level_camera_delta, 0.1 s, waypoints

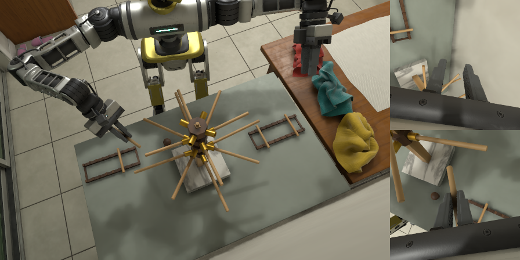R -254 758 327, 47 84 -29, -57 4 -82, 9. L 302 614 464, 5 73 -69, 15 -68 -71, 30. Base. Camera 1005, -4 91 42, 100 4 0

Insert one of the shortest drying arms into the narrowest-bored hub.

R600390530503477510491 L501499500500500500500 B501500500
